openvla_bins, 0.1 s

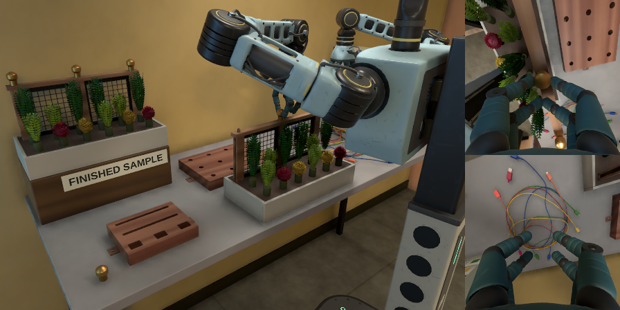R 393 -264 1314, 0 91 41, -93 15 -34, 30, tips 19 -23 131, 19 23 131, -19 23 131, -19 -24 131. L 162 -131 1060, 0 91 41, -37 -38 85, 19, tips 18 17 131, 19 -18 131, -19 -6 127, -19 6 127. Base. Camera 552, 0 -91 -41

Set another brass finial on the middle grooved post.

128 128 128 128 128 128 68 128 128 128 128 128 128 128 128 128 128 128 128 128 128 128 128 128 128 52 128 130 128 128 126 128 128 126 128 128 130 128 128 128 128
